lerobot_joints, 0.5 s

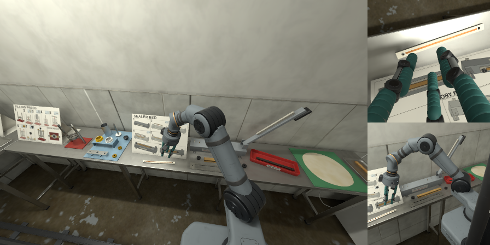R joints 1 -45 38 90 4 51 -14, 504 357 114, -3 26 -96, -53 81 24, 37. Torso joints 731. Camera 25 179 777, 77 10 -63, 13 -99 0
{"j1.pos": 1.0, "j2.pos": -44.6, "j3.pos": 37.7, "j4.pos": 90.2, "j5.pos": 4.1, "j6.pos": 51.3, "j7.pos": -14.0, "grip.pos": 29, "t1.pos": 731.0}

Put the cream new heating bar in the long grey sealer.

{"j1.pos": -19.9, "j2.pos": -31.9, "j3.pos": 53.1, "j4.pos": 67.8, "j5.pos": -19.3, "j6.pos": 69.5, "j7.pos": -1.2, "grip.pos": 29, "t1.pos": 731.0}
